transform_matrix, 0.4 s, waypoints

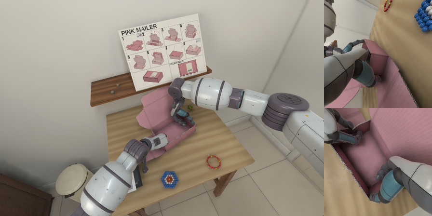R 797 -138 835, -48 -46 -74, 58 46 -67, 51, tips 24 16 153, 29 84 154, 7 91 154. L 766 71 803, 61 3 -79, -8 100 -2, 0, tips 17 -49 152, 25 -67 155, 6 -66 154. Base. Camera 293 122 1551, 68 -16 -71, -33 -94 -11
right matrix: -0.653 0.584 -0.483 0.797 0.756 0.463 -0.463 -0.138 -0.047 -0.667 -0.743 0.835; gripper: 0.051; thumb: 0.024 0.016 0.153; index: 0.029 0.084 0.154; middle: 0.007 0.091 0.154
left matrix: -0.786 -0.080 0.613 0.766 -0.078 0.997 0.030 0.071 -0.613 -0.024 -0.790 0.803; gripper: 0.000; thumb: 0.017 -0.049 0.152; index: 0.025 -0.067 0.155; middle: 0.006 -0.066 0.154
base: 0.000 0.000 0.000

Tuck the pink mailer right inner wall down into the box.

right matrix: -0.600 0.624 -0.501 0.798 0.800 0.456 -0.390 -0.132 -0.014 -0.635 -0.773 0.858; gripper: 0.055; thumb: 0.021 0.021 0.153; index: 0.029 0.095 0.154; middle: 0.006 0.096 0.154
left matrix: -0.807 -0.083 0.584 0.766 -0.065 0.997 0.052 0.076 -0.587 0.004 -0.810 0.777; thumb: 0.025 -0.073 0.142; index: 0.028 -0.046 0.146; middle: 0.006 -0.058 0.150
base: 0.000 0.000 -0.001
